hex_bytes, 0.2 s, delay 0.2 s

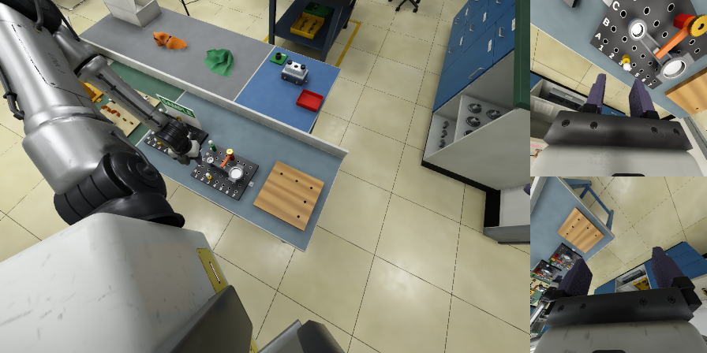R 411 229 35, 0 100 0, 54 0 -84, 94. L -286 632 316, 0 100 0, 100 0 1, 39. Base. Head 57 69. Camera 794, 0 93 36, 100 0 0

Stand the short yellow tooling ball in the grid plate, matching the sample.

80080080080080080000090B6C6793800800800055800800800800800
